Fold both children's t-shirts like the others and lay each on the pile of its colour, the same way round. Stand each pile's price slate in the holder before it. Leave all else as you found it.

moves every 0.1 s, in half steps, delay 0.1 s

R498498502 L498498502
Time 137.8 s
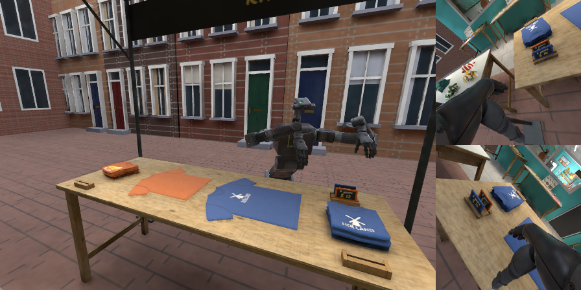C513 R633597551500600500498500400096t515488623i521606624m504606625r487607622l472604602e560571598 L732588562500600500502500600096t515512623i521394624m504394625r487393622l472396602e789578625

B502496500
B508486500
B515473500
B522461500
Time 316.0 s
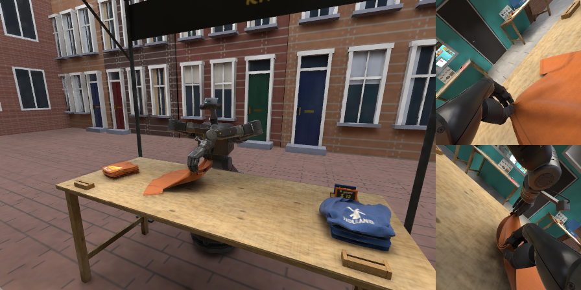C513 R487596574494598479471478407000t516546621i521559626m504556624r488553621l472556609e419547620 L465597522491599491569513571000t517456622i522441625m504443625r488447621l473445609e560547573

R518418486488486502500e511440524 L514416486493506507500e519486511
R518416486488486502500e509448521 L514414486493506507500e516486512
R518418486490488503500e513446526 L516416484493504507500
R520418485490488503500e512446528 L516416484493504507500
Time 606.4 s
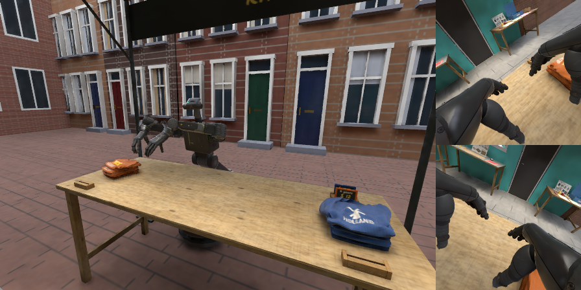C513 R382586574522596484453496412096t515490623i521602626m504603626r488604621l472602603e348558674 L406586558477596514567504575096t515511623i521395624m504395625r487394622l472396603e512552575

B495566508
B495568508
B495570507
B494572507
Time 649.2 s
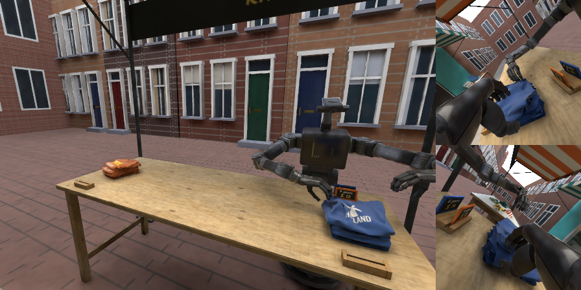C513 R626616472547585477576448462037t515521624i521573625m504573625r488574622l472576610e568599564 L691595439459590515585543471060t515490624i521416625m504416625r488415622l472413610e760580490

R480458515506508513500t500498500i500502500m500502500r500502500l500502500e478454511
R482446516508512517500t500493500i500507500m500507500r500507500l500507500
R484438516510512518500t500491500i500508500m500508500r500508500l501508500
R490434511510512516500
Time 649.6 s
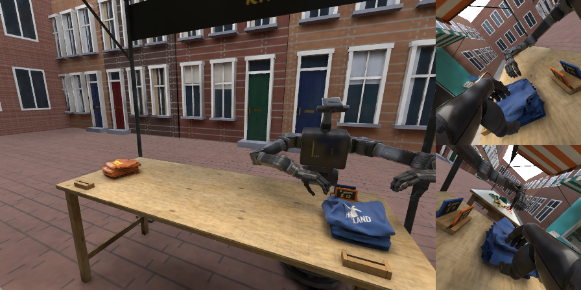C513 R622607474536591478578458454051t515514624i521580625m504580625r488580622l472583610e564589566 L691595439459590515585543471060t515491624i521416625m504416625r488415622l472413610e760579490

R497432508512512516500
R501430504512512516500
R507430505510512518500e506432487
R512438502510512518500
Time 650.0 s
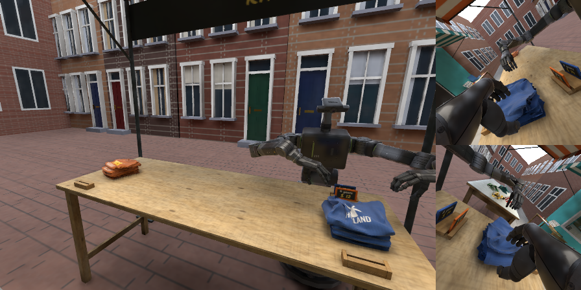C513 R621595475526595483578469445059t515509624i521584625m504584625r488584622l473586610e564576564 L691595439459590515585543471060t515491624i521416625m504416625r488415622l472413610e760579490

R512452502510512516500
R506472501507508509500
R502486502
hold
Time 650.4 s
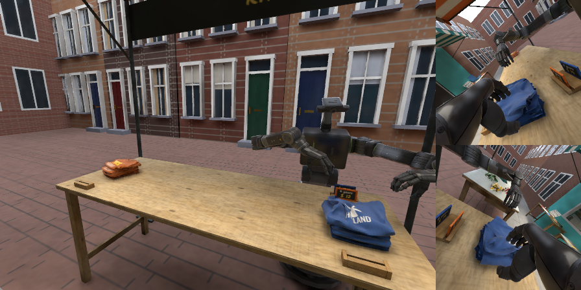C513 R623587475516598487576479439059t515509624i521584625m504584625r488584622l473586610e566569562 L691595439459590515585543471060t515491624i521416625m504416625r488415622l472413610e760579490

hold
R500498502500500500500
hold
hold
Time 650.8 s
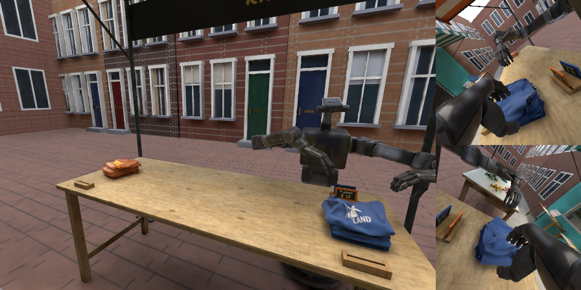C513 R623587475516598487576479439059t515509624i521584625m504584625r488584622l473586610e566569562 L691595439459590515585543471060t515490624i521416625m504416625r488415622l472413610e760579490

R499498504
hold
R502498500500504498500 L495496503502494498500
R505496497502510498500t500499500i500501500m500501500r500501500l500501500 L491494505505488497500t500501500i500499500m500499500r500499500l500499500
R505496493503514496500 L487492504505484497500
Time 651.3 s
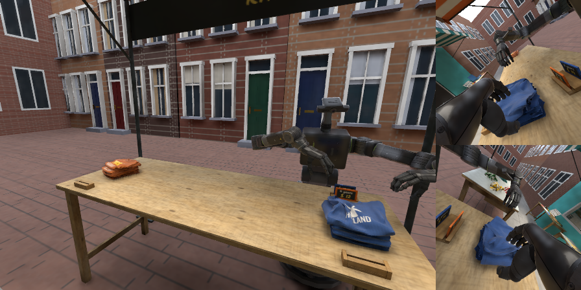C513 R623587475516598487574479436060t515509624i521584625m504584625r488584622l473587610e566569562 L690595439460590515587543475060t515491624i521416625m504416625r488415622l472413610e762580490

R505496493503516496500t500498500i500502500m500502500r500502500l500502500 L485492504505482497500t500502500i500498500m500498500r500499500l500498500
R505496491505518497500i500502500m500502500r500502500 L485492504505480495500m500498500r500498500
R505496491505520497500t500498500i500502500m500502500r500502500l500502499 L483492504507480495500
R506496489505520497500t500498500i500502500m500502500r500502500 L483490504507478495500t500502500i500498500m500498500r500498500l500498499
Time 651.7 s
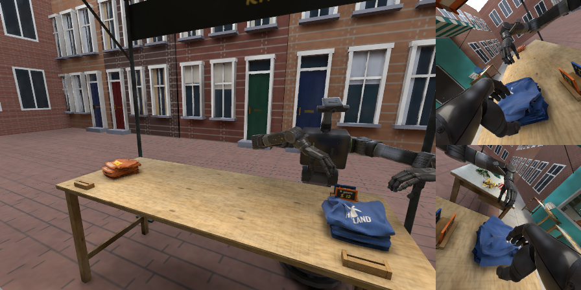C513 R624587473517598488566480428063t515508624i521586625m504586625r488586622l473588610e567567561 L688594440461591513590541486063t515492624i521414625m504414625r488413622l472411609e765580491

R508498489505522497500i500502500m500502500r500502500 L481490505507476495500l500499500
R510494487503522494500t500497500i500503500m500503500r500503500l499505499e507484493 L479488505507474495500t500503500i500497500m500497500r500497500l500497499
R508494489503524494500i500502500e504482499 L479488505507474495500t500502500i500499500m500499500r500499500l500499500
R508494487505524495500t500497500i500503500m500503500r500503500l499506498 L477488505509472493500t500504500i500497500m500496500r500497500l500497499
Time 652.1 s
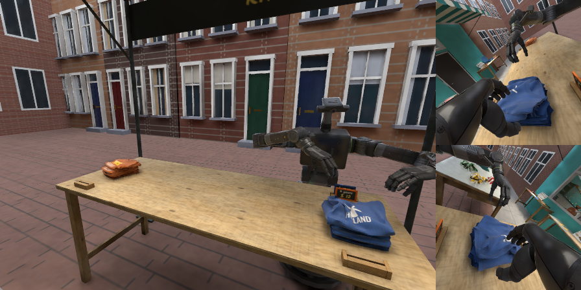C513 R626586469519598488552480417069t515505624i521589625m504589625r488590622l473590609e567564561 L684592440462592511593537507068t515495624i521412625m504412625r488411622l472409608e768578493

R508496487505526497500l500503499 L477488505509472493500t500502500i500499500m500499500r500499500l500499500
R508496485505526497500t500497500i500503500m500503500r500503500l500503499 L477488505509472493500t500504500i500496500m500496500r500496500l500497499
R508496487505526495500l500501500 L477488505509472493500t500501500i500498500m500499500r500499500l500499500
R508494487505526495500t500496500i500504500m500504500r500504500l500502499 L477488505509470493500t500504500i500496500m500496500r500496500l500497499e502476500
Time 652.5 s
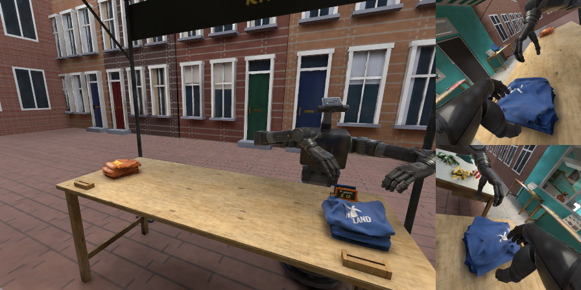C513 R628586467519597489537482409074t515502624i521592626m504592625r488592622l472594608e570561559 L680590440465593510591532525074t515498624i521409625m504409625r488408622l472407608e769576493

R508496487507526495500t500498500i500502500m500502500r500502500 L475488505507470493500t500501500i500499500m500499500r500499500l500499500e500472500
R508494487505526495500t500496500i500504500m500504500r500504500l500503499 L477488505507470493500t500504500i500496500m500495500r500495500l500496498
R508496485505526495500i500502500m500502500r500502500 L475488505509472493500t500501500i500499500m500499500r500499500l500499499
R508496485505526495500t500496500i500503500m500504500r500504500l500503499 L475488505509472493500t500505500i500496500m500495500r500496500l500496498
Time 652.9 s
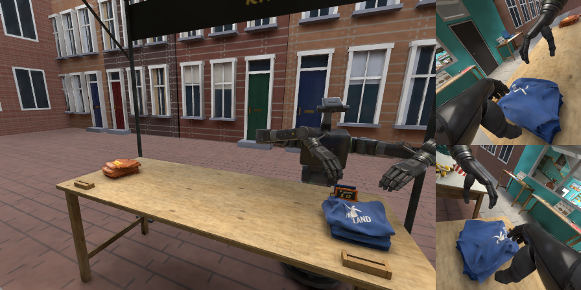C513 R630586463522597489517485403083t515498624i521596626m504596625r487596622l472597606e572558557 L675588440468594509584524548081t515501624i521405625m504405625r488404622l472404606e769570493

R508496487505526497500m500502500r500502500 L475490505509472493500t500501500i500499500m500499500r500499500l501500500
R508496489505526497500t500497500i500503500m500503500r500503500l500502499e520478487 L479490505507472493500t500504500i500496500m500496500r500496500l500497499
R510496489505524495500l500502499 L479488505507472493500t501501500i500498500m500499500r500498500l501500500
R508494487505524495500t501497500i500503500m500503500r500503499l500503498 L479488505507474493500t501504500i500496500m500496500r500496500l500497498
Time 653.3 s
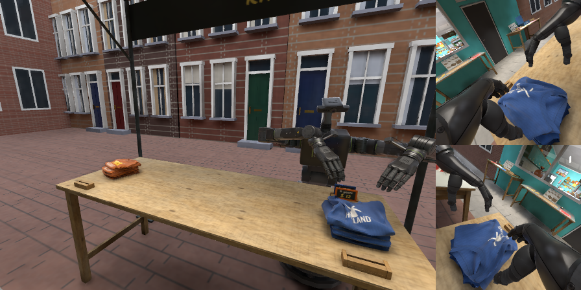C513 R632585460523597489498489401090t514494624i521599625m504599625r487600622l472598605e576554554 L670587441471595509574517565088t515505624i521401625m504402625r487401622l472401605e766565492

R506496489505522497500 L479490505509476495500t500501500i500499500m500498500r500498500l500499499
R506496489505520497500t500498500i500502500m500503500r500503500l500503498 L479492503507476495500t500503500i500497500m500496500r500496500l499497498
R507496491505520497500 L481490503507478495500i500499500m500498500r500499500l500498499
R505494491505520497500t500498500i500502500m501502500r500502500l499505498 L483490506507480495500t500503500i500497500m500497500r500497500l500497499
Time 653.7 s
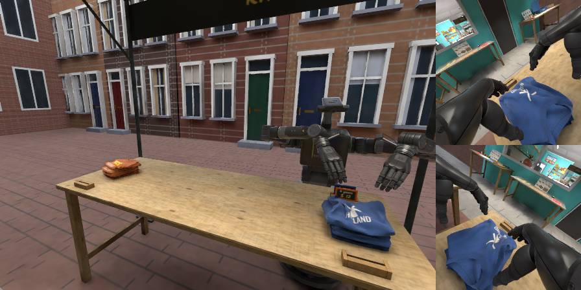C513 R633585457524596489483493402096t515491624i521602625m503602625r487603622l473598605e580552551 L666585441473596509562510577095t515508624i521398625m504398625r487398622l472399604e762561491

R505494493503518496500m501502500r500502500 L485492506505482495500t500501500i500499500m500499500r500499500
R505496495502514498500l499504498 L487494504505484495500t500502500i500498500m500498500r500498500e482478499
R505498495502512498500 L488492502505486497500e482478499
Le488492498
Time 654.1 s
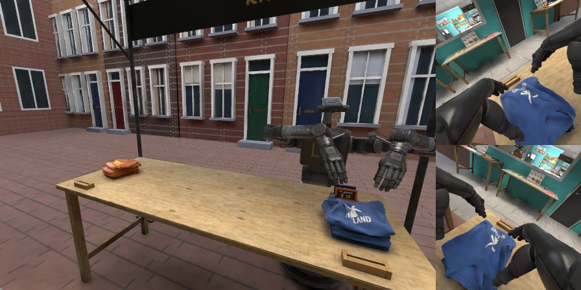C513 R635584455524596488472495404096t515490624i521602626m504604625r487605622l472603603e584550549 L664584441474596510553505585096t515511624i521397625m504396625r487396622l472397603e759557491

L498496502500496498500
L500498502
hold
hold
